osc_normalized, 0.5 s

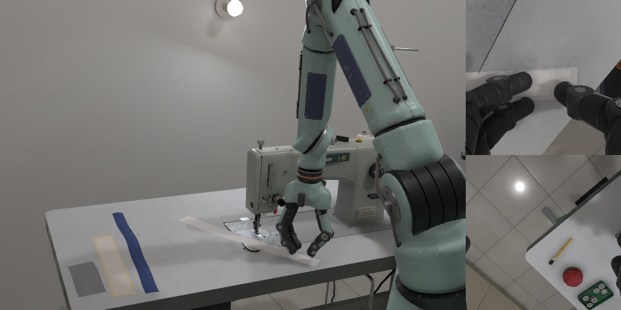R 592 60 1028, 0 0 -100, 0 100 0, 152, tips 0 -92 177, 15 90 178, -15 90 178. L 342 490 795, 1 0 -100, -15 -99 0, 22, tips 0 23 177, 15 -21 178, -15 -21 178. Camera -909 211 1427, 89 34 -30, 37 -93 4

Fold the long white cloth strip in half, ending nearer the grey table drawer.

[0.000, 0.000, 0.000, 0.000, 0.000, 0.000, -1.00, 0.000, 0.000, 0.000, 0.000, 0.000, 0.000, 0.000, 0.000, 0.000, 0.001, 0.001, -0.020, 0.000, 0.000, 0.000, 0.71, 0.000, 0.000, 0.000, 0.000, 0.000, 0.000, 0.000, 0.000, 0.000]
